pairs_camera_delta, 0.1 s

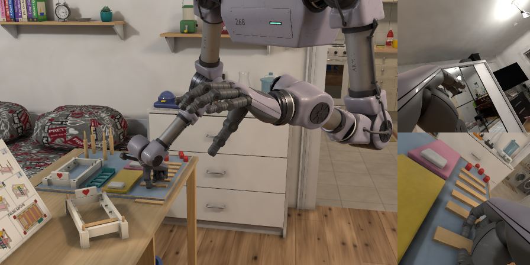R -174 208 1680, 1 95 30, 38 -28 88, 7, tips 15 30 107, 22 60 109, 5 43 70, -11 40 62, -27 38 56. L 2 -10 744, -78 61 -14, 43 68 59, 96, tips 15 12 123, 26 -105 124, 5 -106 125, -16 -106 122, -40 -102 103. Base. Camera 679, 0 -96 -28

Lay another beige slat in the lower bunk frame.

R: position x=+0 y=+0 z=+0 grip=-7 thumb thumb_x=+0 thumb_y=+3 thumb_z=-1 index index_x=+0 index_y=-4 index_z=-1 middle middle_x=+0 middle_y=+0 middle_z=-3 ring ring_x=+0 ring_y=+0 ring_z=-3 little little_x=+0 little_y=+0 little_z=-2 | L: position x=+0 y=+0 z=+0 | base forward=+0 left=+0 turn_left=+0.0
